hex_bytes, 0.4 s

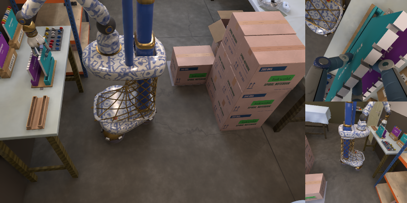R -600 1002 1054, 8 100 -3, -98 7 -16, 6, tips 0 -14 146, 3 8 142, -7 8 143. Base. Camera 1915, 4 80 59, 100 -6 0

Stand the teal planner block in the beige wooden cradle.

7EC8178A8800800800FFF800800800800800800800800800800800800
